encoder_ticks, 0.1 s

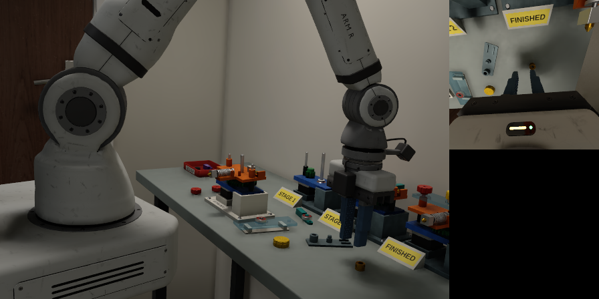R joints 30 30 122 1 28 -18, 440 -216 54, -1 1 -100, -22 -98 -1, 25. Torso joints 471. Base. Camera -233 -660 349, 63 75 -20, 77 -64 5
2386,2394,3436,2056,2371,1845,25,471,0,0,2048

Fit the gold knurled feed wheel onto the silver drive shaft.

2412,2422,3423,2047,2354,1825,25,471,0,0,2048
